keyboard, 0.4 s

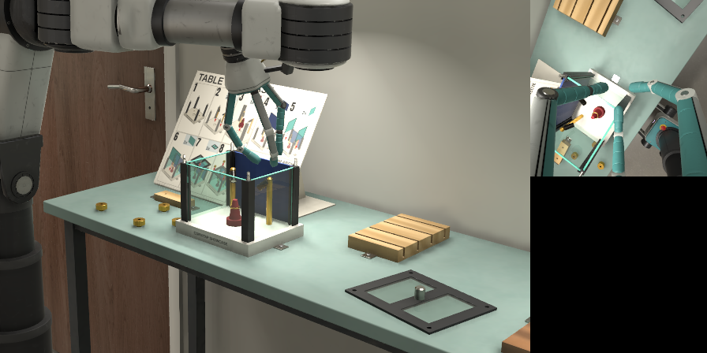R 13 433 1602, 27 95 17, -65 31 -70, 36, tips 0 -24 200, 21 12 199, -21 12 199. Base. Camera 637, 0 28 96, 100 -1 0

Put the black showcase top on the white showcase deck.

> d55 f22 s41 i1 e2 l6 x1
